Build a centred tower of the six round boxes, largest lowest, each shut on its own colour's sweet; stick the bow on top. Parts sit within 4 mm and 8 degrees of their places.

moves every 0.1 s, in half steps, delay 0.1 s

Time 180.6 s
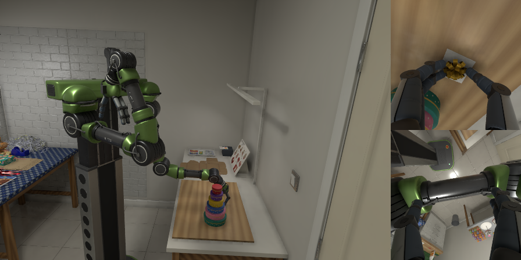C516 R418558483500600500585500447126t500425646i512574647m488574647e457583461 L554731602500600500595500532037t500527645i512473646m488474647e451663599

L497494499m500505499
L497486499
L497468499i500505499
L497446499
L497416497500502500500t500494499
L495388493500504500500
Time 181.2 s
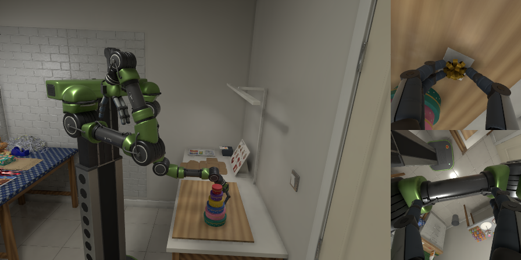C516 R418558483500600500585500447126t500425646i512574647m488574647e457583461 L554727602500600500595500533037t500527645i512474646m488474647e451663599

L493362486
L490344478500506500500
L485336465
L481334454499506503500
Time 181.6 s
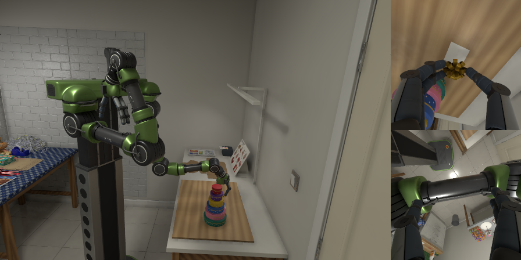C516 R418558483500600500585500447126t500425646i512574647m488574647e457583461 L553709600501600500595499531037t500527645i512473646m488474647e450663599

L476338441499506503500
L471344425
L463356409500506500500
L457372394
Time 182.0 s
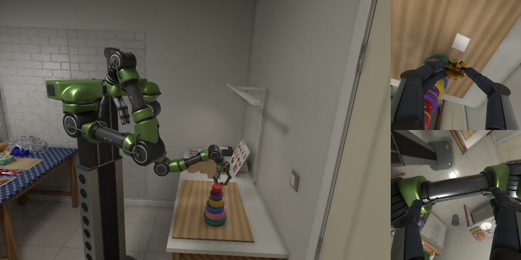C516 R418558483500600500585500447126t500425646i512574647m488574647e457583461 L551684592500600500596500528037t500527645i512473646m488474647e454662597

L454398385500504500500
L453428381501504502500
L460466395499504503500
L468498418
